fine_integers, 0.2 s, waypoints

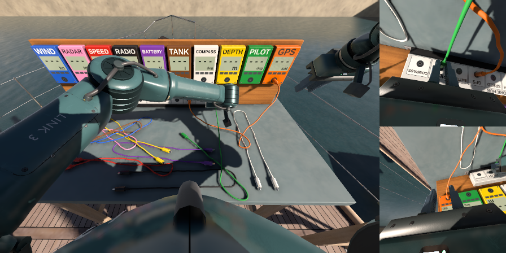R 503 -369 212, 50 0 -86, -1 100 0, 31. L 617 -117 58, 72 0 -70, 1 100 1, 13. Base. Head 0 46. Camera 110 0 441, 70 0 -72, 0 -100 0
50313,-36887,21182,-121,26158,-27,3098,61726,-11746,5776,103,23449,34,1285,0,0,0,-5,8012

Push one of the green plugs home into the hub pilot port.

50323,-36890,21182,-121,26157,-26,3098,62425,-11845,5776,107,23445,30,0,-5,4,3,-12,8009
